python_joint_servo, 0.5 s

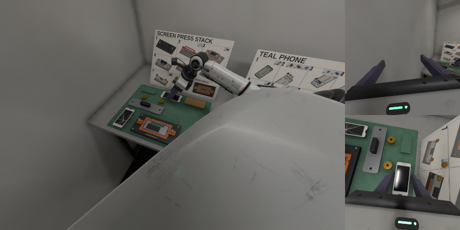R joints 13 54 -7 99 -116 74 -15, 517 -395 24, 44 22 -87, 44 -90 0, 63. L joints 6 44 70 134 -80 89 -4, 361 385 427, 91 -41 -11, -41 -91 0, 128. Torso joints 346. Base. Head -42 52. Camera 125 -50 506, 45 -41 -79, -68 -74 0
right.servo_j([0.221, 0.951, -0.115, 1.726, -2.027, 1.284, -0.263])
right.gripper.move(0.063)
left.servo_j([0.104, 0.766, 1.220, 2.342, -1.401, 1.551, -0.064])
left.gripper.move(0.128)
torso.move(0.346)
base.move(0.000, 0.000, 0.000)
head.move(-0.741, 0.914)

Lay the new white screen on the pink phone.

right.gripper.move(0.049)
head.move(-0.740, 0.914)
